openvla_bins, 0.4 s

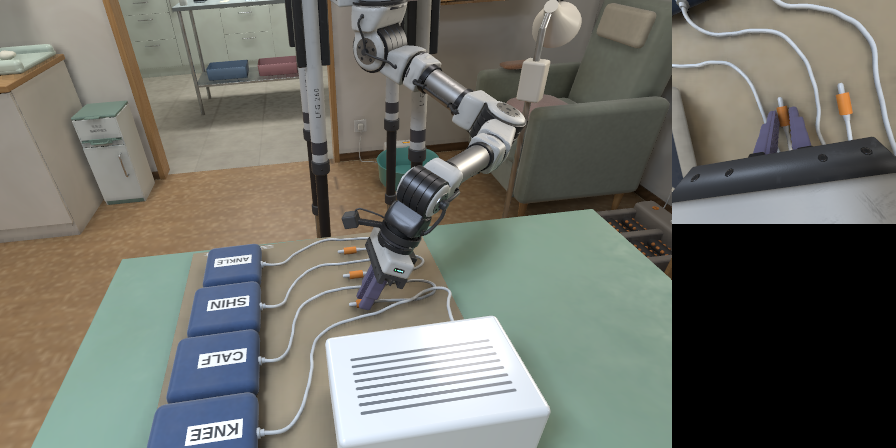R 52 132 770, -37 82 43, -12 -51 85, 16. Base. Camera 574, -6 -82 -57

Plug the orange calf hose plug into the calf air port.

129 124 124 128 121 123 0 128 128 128
